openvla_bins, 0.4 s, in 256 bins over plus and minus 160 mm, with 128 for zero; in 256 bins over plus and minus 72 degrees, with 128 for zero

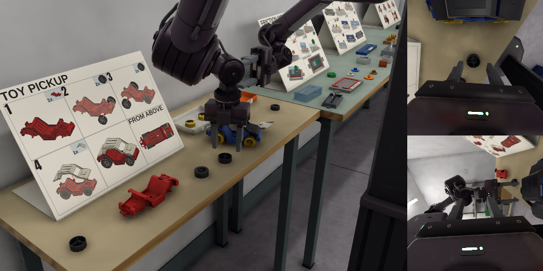R 109 -170 1079, -62 36 -70, 2 90 44, 54. L 62 25 1040, 1 90 44, 95 13 -29, 54. Base. Camera 536, -2 -90 -45

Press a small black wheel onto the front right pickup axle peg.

128 128 128 128 128 128 125 125 146 136 128 128 128 47 128 128 128
